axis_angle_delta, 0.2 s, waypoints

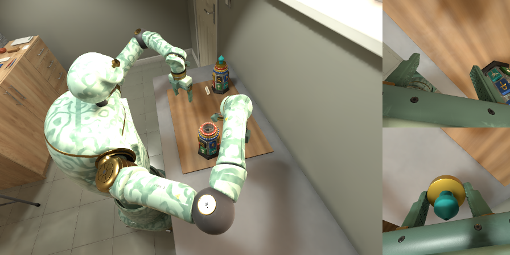R 506 -270 198, 2 -14 -99, 76 64 -8, 58. L 439 124 195, 0 -1 -100, 47 -88 1, 86. Base. Camera 274 -545 787, 16 61 -78, 92 -38 -11

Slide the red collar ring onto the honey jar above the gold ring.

right position: -1.2 6.0 2.7; rotation: -0.15 0.16 0.98 12.4; gripper: 4.8
left position: -0.6 6.1 -1.7; rotation: 0.90 0.44 -0.06 0.5
base: 0.0 0.0 0.0
